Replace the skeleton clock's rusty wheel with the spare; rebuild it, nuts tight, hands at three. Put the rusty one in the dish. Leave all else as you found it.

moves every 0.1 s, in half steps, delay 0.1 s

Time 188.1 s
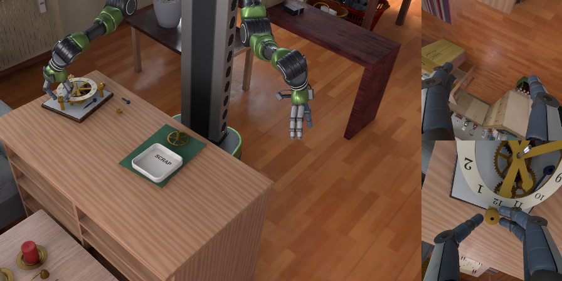C542 R362798639501600500599499488026t500477644i512520646m488520646e420729715 L591755550515588455549533581126t500575645i512426647m488426647e554718643

R499496504502632500500t500503501i500496500
R501496504502598500500t500504500i500496500
R499496506502552500500t500504500m500501500
R499498504500484500500t500502499m500498499
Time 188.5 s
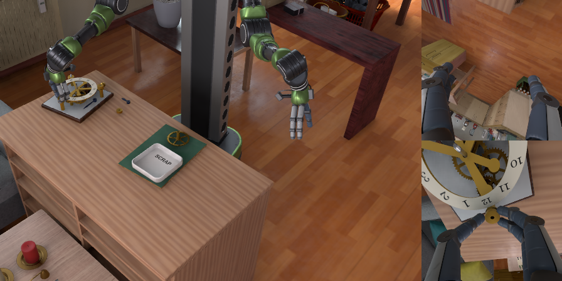C542 R362798639500600500567500426020t500480645i512517646m488517646e413719701 L591755550515588455549533581126t500575645i512426647m488426647e554718644

R500500502500426498500t500506497i500495498m500494498
R500500502500386498500t500510496i500492497m500491497
R500498502500370500500t500511496i500491496m500491497
R500498502498366500500t500512496i500491497m500491497
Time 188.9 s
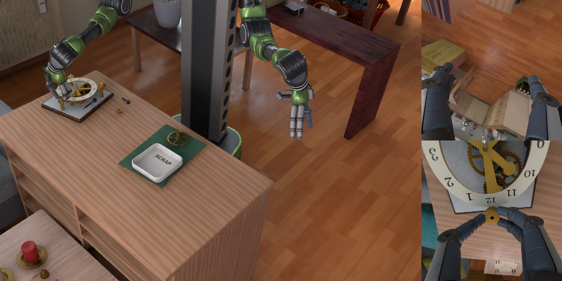C542 R362798639501600500592499462016t500482644i512516646m488515646e416724706 L591755550515588455549533581126t500575645i512426647m488426647e554718644

R500498502498366501500t500513495i500490496m500490496
R500498502498368501500
R500498502498372501500t500514494i500489496m500489496
R500498502498398501500
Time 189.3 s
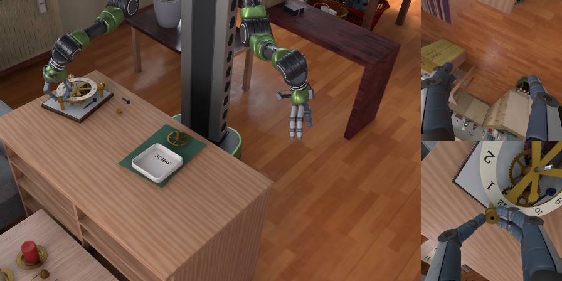C542 R362798639501600501595499532015t500482644i512515646m488515645e421732719 L591755550515588455549533581126t500575645i512426647m488426647e554718644

R498498501498440501500
hold
hold
R498496501498500500500
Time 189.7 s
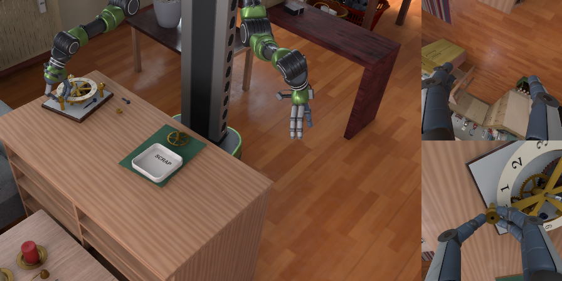C542 R362798639500600501571500571015t500483644i512515646m488515646e421733724 L591755550515588455549533581126t500575645i512426647m488426647e554718644

Rt500508498i500493498m500493498
Rt500504499i500496499m500496499
R500498502498502500500t500500499i500499500m500499500
R500498502500524500500t500499500i500501500m500501500
R499498504500564500500t500498500i500502500m500502500
R499498504500600500500t500497500i500504500m500503500
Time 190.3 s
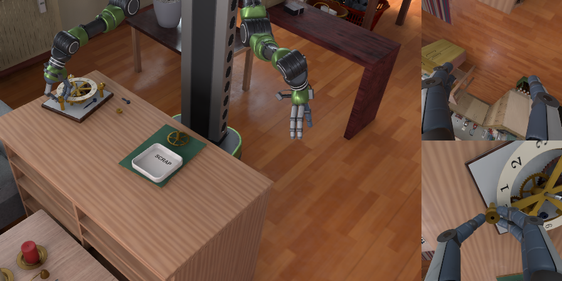C542 R362798639500600500571500570017t500481644i512516646m488516646e421734724 L591755550515588455549533581126t500575645i512426647m488426647e554718644

R499500504500622500500t500497500
R500498502500630502500m500502499
R498498501500634502500
R499498504500634502500t500502501i500496500m500497500
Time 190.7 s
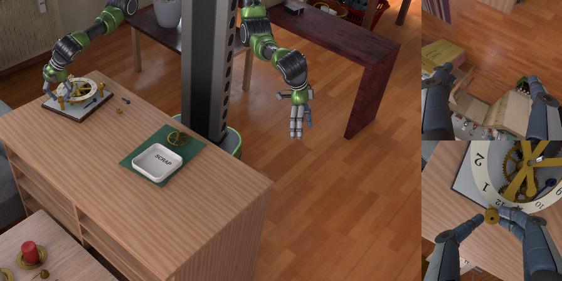C542 R362798639501600500600499507024t500478644i512520646m488519646e420730716 L591755550515588455549533581126t500575645i512426647m488426647e554718643

R499498504500634500500m500497501
R501496504502616500500
R499496504502572500500t500504500
R499496504502514500500t500504499i500497499m500497499
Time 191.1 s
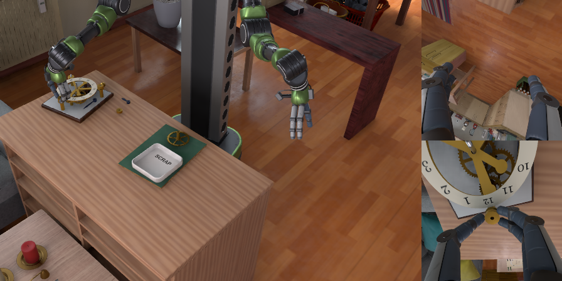C542 R362798639500600499574499433021t500479645i512517646m488518647e414720703 L591755550515588455549533581126t500575645i512426647m488426647e554718644

R500498502500446500500t500509496i500493497m500492497
R500498502498400500500t500512495i500489496m500489496
R500498502500374500500t500510496i500490497m500491497
R500498502500368500500
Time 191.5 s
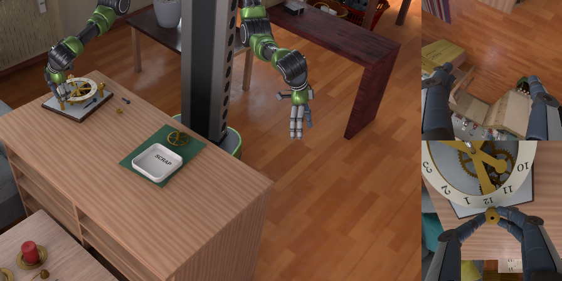C542 R362798639500600500584500446016t500482644i512515646m488515646e416723705 L591755550515588455549533581126t500575645i512426647m488426647e554718644

R500498502500366500500t500512496i500490497m500491497
R500498502498368500500t500513495i500489496m500490496
R500498502498372501500t500514494
R500498500498384501500t500510496i500492497m500493497
